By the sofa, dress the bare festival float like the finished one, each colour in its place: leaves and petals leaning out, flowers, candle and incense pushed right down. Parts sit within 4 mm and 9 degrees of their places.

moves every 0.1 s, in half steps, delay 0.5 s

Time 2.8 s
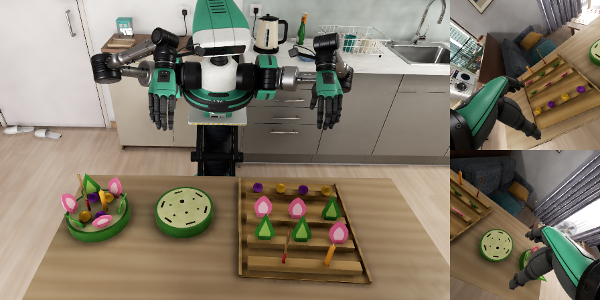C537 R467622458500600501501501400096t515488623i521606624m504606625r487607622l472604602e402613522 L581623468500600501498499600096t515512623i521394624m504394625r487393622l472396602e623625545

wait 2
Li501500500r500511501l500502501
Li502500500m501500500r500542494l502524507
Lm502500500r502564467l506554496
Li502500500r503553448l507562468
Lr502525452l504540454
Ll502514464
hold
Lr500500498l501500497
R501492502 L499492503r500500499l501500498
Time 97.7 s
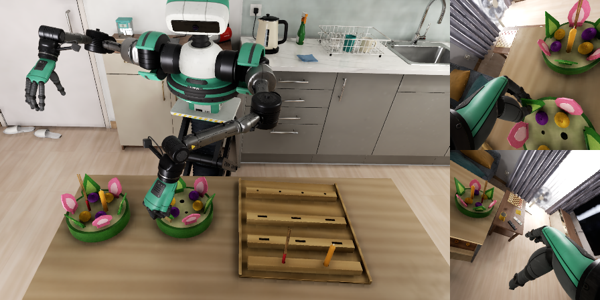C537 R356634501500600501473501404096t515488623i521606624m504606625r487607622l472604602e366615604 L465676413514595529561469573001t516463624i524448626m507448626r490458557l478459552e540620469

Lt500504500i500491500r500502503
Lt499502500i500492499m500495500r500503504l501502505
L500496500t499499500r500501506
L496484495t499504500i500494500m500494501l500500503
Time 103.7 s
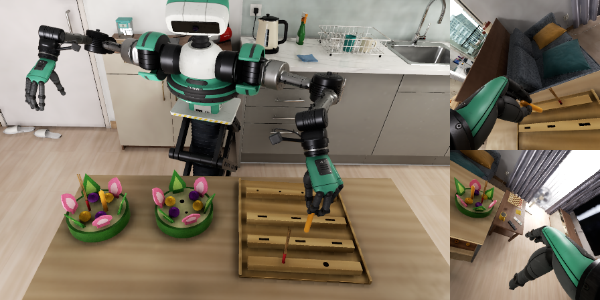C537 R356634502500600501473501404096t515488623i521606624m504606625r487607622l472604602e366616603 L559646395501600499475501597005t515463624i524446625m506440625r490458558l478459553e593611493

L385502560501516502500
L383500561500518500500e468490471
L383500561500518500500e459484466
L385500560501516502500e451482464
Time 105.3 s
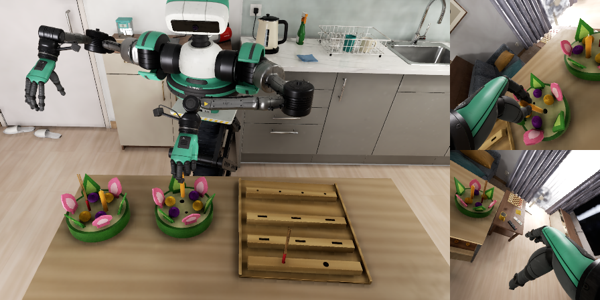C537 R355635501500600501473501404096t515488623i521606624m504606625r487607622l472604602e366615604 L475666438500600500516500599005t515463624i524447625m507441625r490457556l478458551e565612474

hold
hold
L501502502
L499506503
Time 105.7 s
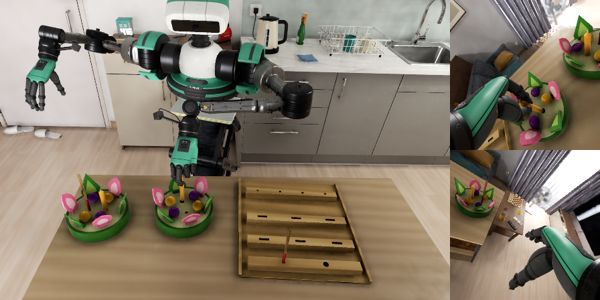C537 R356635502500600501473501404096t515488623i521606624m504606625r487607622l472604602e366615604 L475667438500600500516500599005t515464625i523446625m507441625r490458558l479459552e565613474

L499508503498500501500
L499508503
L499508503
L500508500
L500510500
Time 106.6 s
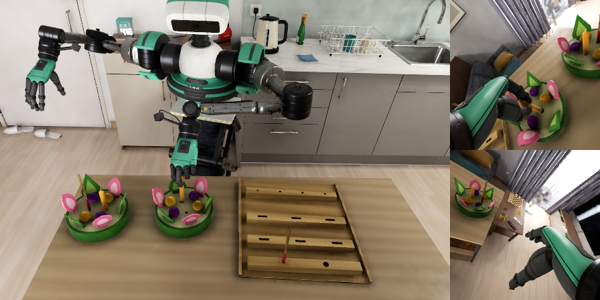C537 R356634502500600501473501404096t515488623i521606624m504606625r487607622l472604602e366615604 L475669439500600499517501599005t515464625i523446625m507441625r490458558l478459553e565614474

Lt500492497m499507497r500500499l500500499
Lt500489496i500502499
L500508500t501484495i499505498m500510496
L500514500t501483494m500510495r500499499
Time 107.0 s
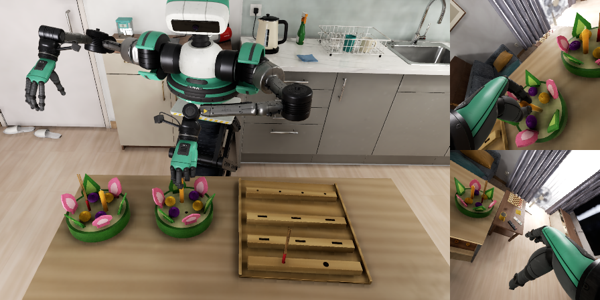C537 R356634502500600501473501404096t515488623i521606624m504606625r487607622l472604602e366615604 L475671439500600499516501599005t515464625i523447625m507441625r490458558l478459553e565615474

L500524500m500511495r500499499l500499499
L498530501m499511495
L498530501499500498500
L500522500
L501514502
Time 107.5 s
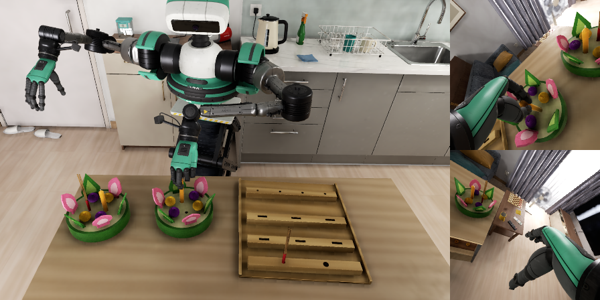C537 R356634502500600501473501404096t515488623i521606624m504606625r487607622l472604602e366615604 L475672439500600499516501599003t515462624i524448625m506441625r490457557l478459552e565615473

L501510502502500499500
hold
hold
Lt500492498i500502500m500506498
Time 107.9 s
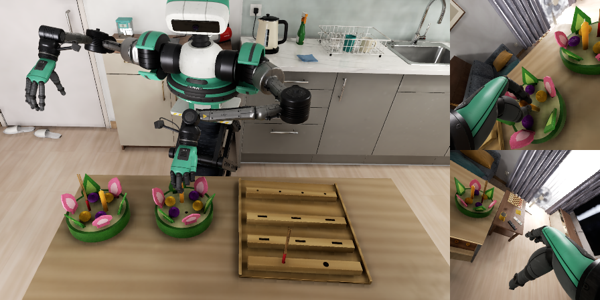C537 R356635502500600501473501404096t515488623i521606624m504606625r487607622l472604602e366615604 L475676439500600498516502599003t515462624i523448625m506441625r490457557l478458551e564617473

L503508501t500499500i500499500m500501500
Lt500501500m500499500
Lt500501500i500498500m500498500
L500504500t500502500i500497500m500498500
Lt500503500i500497500m500497500
Lt500509500i500488500m500492500r500502503l501502502
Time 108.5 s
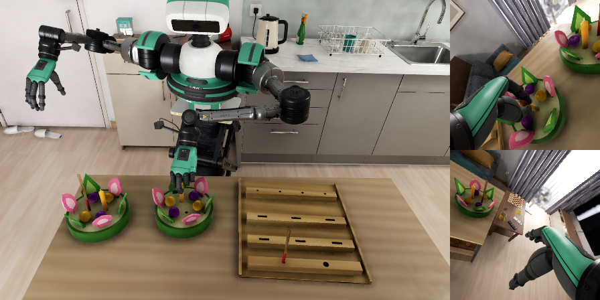C537 R356634502500600501473501404096t515488623i521606624m504606625r487607622l472604602e366615604 L475676439500600498517502599003t515462624i524448625m506441625r490457557l478458551e564617473

Lt500508500m500494500r500501504l500501503
L500498500m500497500r500502506l501502505
L500494500m500501500
L500482500r500500503e500486500
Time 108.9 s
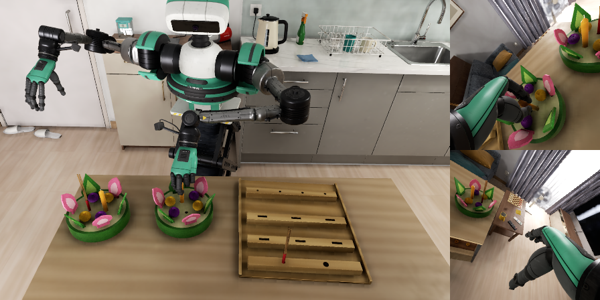C537 R355635501500600501473501404096t515488623i521606624m504606625r487607622l472604602e366615604 L475677439501600499516501599008t515465624i524446625m506438625r490457557l478458551e564618473

L500464500r500500502l500500502e503478501
L500432500r500500502e504468503
L502406499l500500502e509462505
L512400492r500500502e512462507
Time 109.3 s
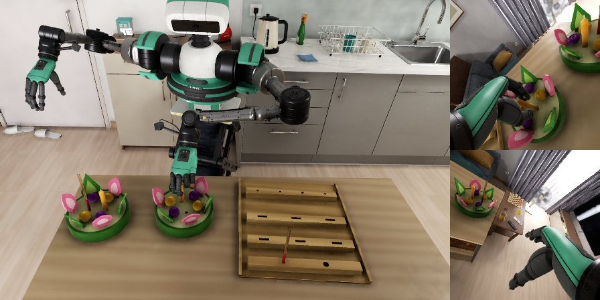C537 R356634502500600501473501404096t515488623i521606624m504606625r487607622l472604602e366615604 L475677439501600499516501599024t515472624i524435625m506432625r490459561l478460555e564618473

L527416482r500501501e521470512
L553444463r500501501l501500501e541484520
L575472448e555500527
L591492436e562508532
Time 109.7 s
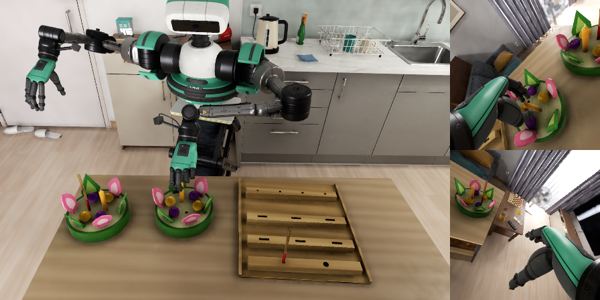C537 R356634501500600501473501404096t515488623i521606624m504606625r487607622l472604602e366615604 L475666439500600499516501599024t515473624i524434625m506433625r490459564l478460558e564611474

L599498430
L602500426
L601500429
L601498429
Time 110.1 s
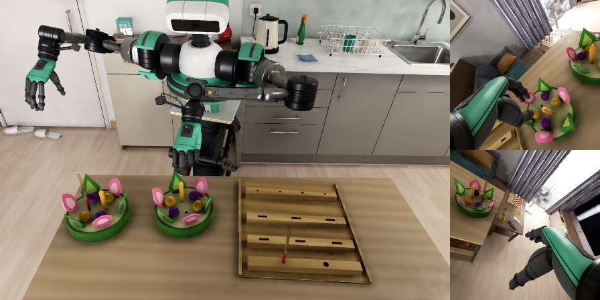C537 R355635502501600501473501404096t515488623i521606624m504606625r487607622l472604602e366615604 L482651433501600499517501599024t515473624i524434625m506433625r490460566l479460559e572608478

L601498429500498500500e529506524
L600500427e519500517
L600500427500500500500
L601498429500500500500
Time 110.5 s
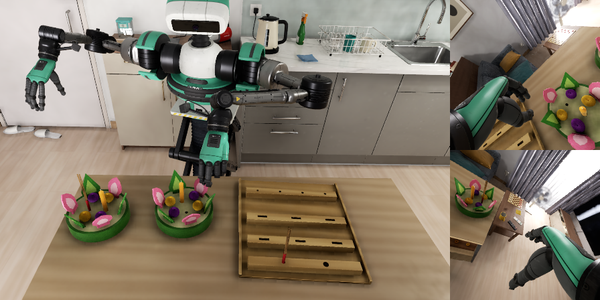C537 R356634502500600501473501404096t515488623i521606624m504606625r487607622l472604602e366615604 L503651419500600499517501599024t515473624i524434625m506433625r490460566l479460559e584610485

L602502431
L594500432
L582500440
L561500457
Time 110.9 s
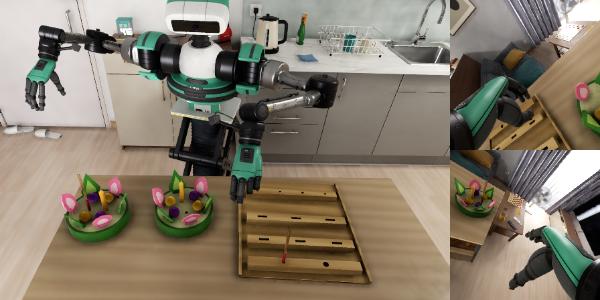C537 R356634501500600501473501404096t515488623i521606624m504606625r487607622l472604602e366615604 L524651404500600500516500599024t515473624i524434625m506433625r490460566l479460559e588611489

L538500473
L516500488
hold
L500500500500500500500
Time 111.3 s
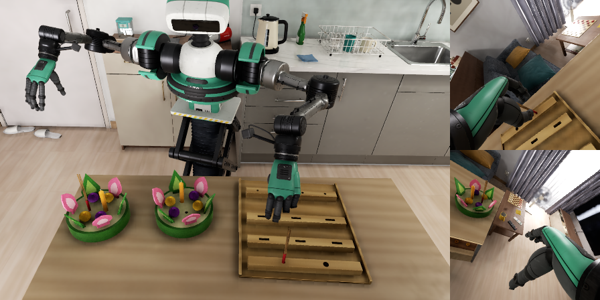C537 R356634502500600501473501404096t515488623i521606624m504606625r487607622l472604602e366615604 L545651389500600500516500599024t515473624i524434625m506433625r490460566l479460559e587613488

hold
hold
L494502496502500495500t500497500i500501500m501502500e490490494
L488506493503500492500t500495500i500504500m501505500
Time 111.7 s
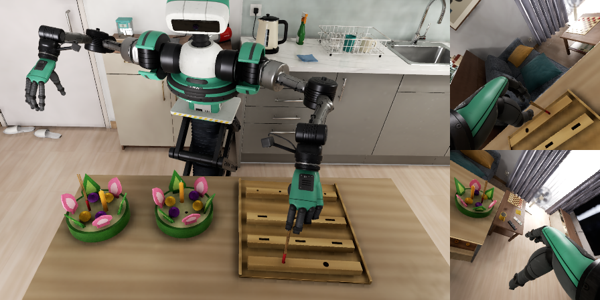C537 R356634502500600501473501404096t515488623i521606624m504606625r487607622l472604602e366615604 L552651384500600500516500599024t515473624i524434625m506433625r490460566l479460559e586613487

L487516491503500492500
L495532494504500494500t500496500i500504500m500505500
L499546498t500496500i500504500m500505500
L504558500t500496500i500504500m500505500
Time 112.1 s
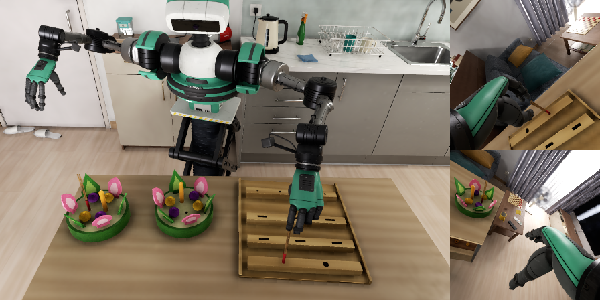C537 R356634501500600501473501404096t515488623i521606624m504606625r487607622l472604602e366615604 L552651384500600500516500599024t515473624i524434625m506433625r490460566l479460559e586612486

L505550502t499496500i500504500m500505500
L503534501t499496500i500504500m500505500
Lt500496500i500504500m500505500
L498504501t500496500i500504500m500505500
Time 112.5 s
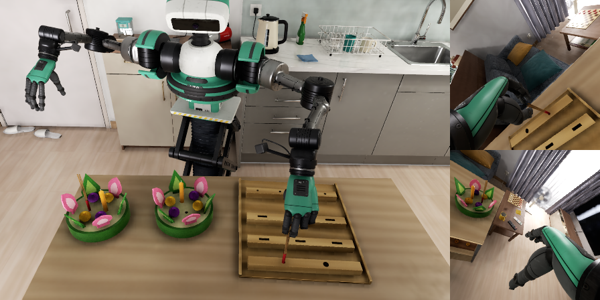C537 R355635502500600501473501404096t515488623i521606624m504606625r487607622l472604602e366615604 L550656383505600503516497599014t516468624i524438625m507439625r490460566l479460559e583613484

Lt501500500i500505500
Lt500496499i499501499m499501499
L500496500t500495498i499501499r500500498l500500498
L500484500t500493498i499502499m500501499r500500497
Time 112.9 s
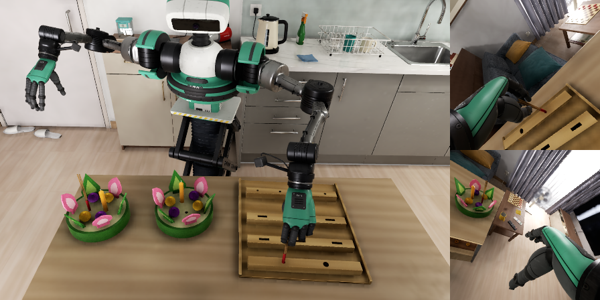C537 R356634502500600501473501404096t515488623i521606624m504606625r487607622l472604602e366615604 L551665383505600503516496599004t515463624i524443625m507445625r490460566l479460559e583616484

L499464498l500500497
L497432499t501496499i499505499m500502500r500500497
L495410503r500499498l500500498
L486412511500502500500e497468499
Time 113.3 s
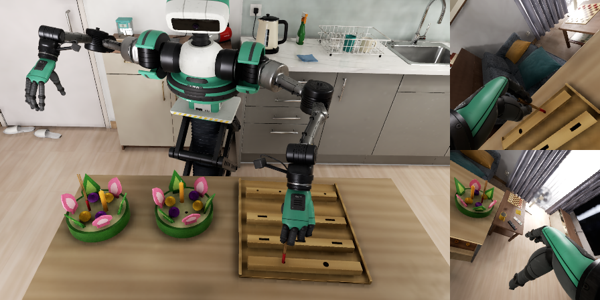C537 R356634502500600501473501404096t515488623i521606624m504606625r487607622l472604602e366615604 L551665383505600503516497599001t515462625i524445625m506448625r490460566l479460559e583616484

L470434521500506500500e501472502
L442464537500512500500
L417482553498518501500
L399496567499522503500
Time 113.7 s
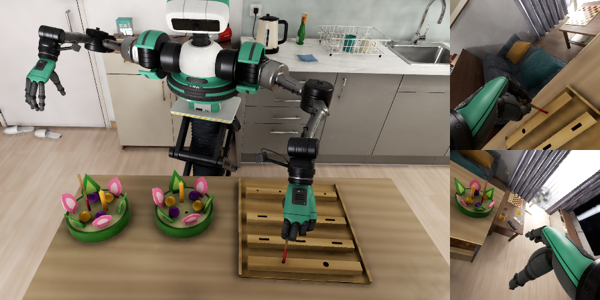C537 R356634501500600501473501404096t515488623i521606624m504606625r487607622l472604602e366615604 L550655383505600502516497599000t515461624i524445626m506448625r490460562l479460556e583612484

L388500572500524504500
L383502574502526504500e497494499
L383502574502526504500
L383500574502526504500
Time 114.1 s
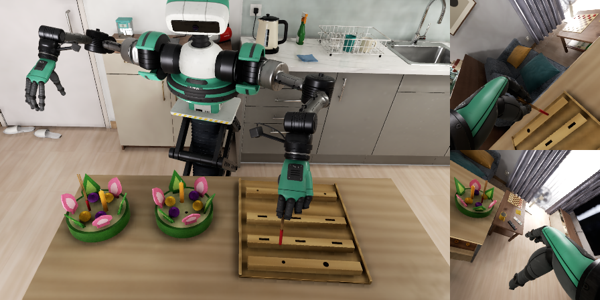C537 R356634501500600501473501404096t515488623i521606624m504606625r487607622l472604602e366616604 L541644388505600502522497597000t515461624i524445626m506449625r490459561l479460555e584609485

L384502576502524504500
L385502574500524504500e470494479
L390508571500524504500e467494478
L407528560501522502500e467504478
